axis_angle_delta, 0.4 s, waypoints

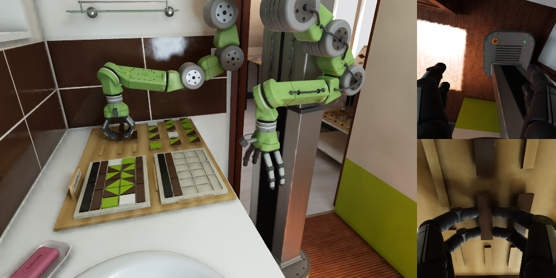R 505 -261 22, 0 1 -100, -98 18 0, 17, tips 18 -18 130, 18 15 129, -18 16 130, -18 -17 130. L 125 199 6, 0 0 -100, 0 -100 0, 126, tips 18 74 147, 18 -74 147, -18 -74 147, -18 74 147. Base. Camera 582 801 456, -37 -83 -41, -91 41 -2

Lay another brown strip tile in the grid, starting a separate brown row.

right position: -0.1 0.3 1.2; rotation: -0.15 0.98 0.11 0.1; gripper: 0.2; thumb: 0.0 0.1 0.0; index: 0.0 -0.5 -0.2; middle: 0.0 -0.7 -0.3; ring: 0.0 0.7 -0.3
left position: 0.0 0.0 0.0
base: 0.0 0.0 0.0
